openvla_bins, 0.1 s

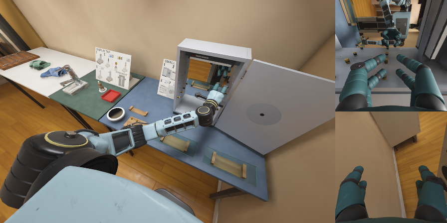R 145 797 454, -25 93 -27, -77 -3 63, 112, tips 19 -66 131, 19 66 131, -19 66 131, -19 -66 131. L 277 -119 586, 56 -63 54, 2 -64 -76, 21, tips 19 19 131, 19 -19 131, -19 -18 131, -19 19 131. Base. Camera 1479, 1 -65 -76

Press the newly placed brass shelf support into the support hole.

128 128 128 128 128 128 255 128 128 128 128 128 128 128 128 128 128 128 128 128 128 128 128 128 128 49 128 128 128 128 128 128 128 128 128 128 128 128 128 128 128
